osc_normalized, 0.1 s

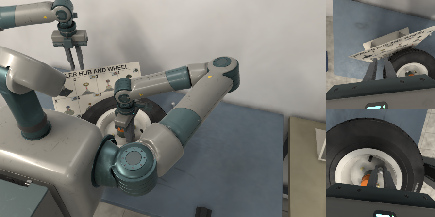R 383 -80 156, 0 -1 -100, -100 4 0, 18. L 560 220 322, 0 0 -100, 34 -94 0, 27. Base. Camera -279 -412 1086, 67 20 -72, 29 -96 1

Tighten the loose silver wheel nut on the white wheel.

[-0.007, 0.005, 0.000, 0.001, -0.001, -0.342, 1.00, 0.000, 0.000, 0.000, 0.000, 0.000, 0.000, 0.58, 0.000, 0.000, 0.000]
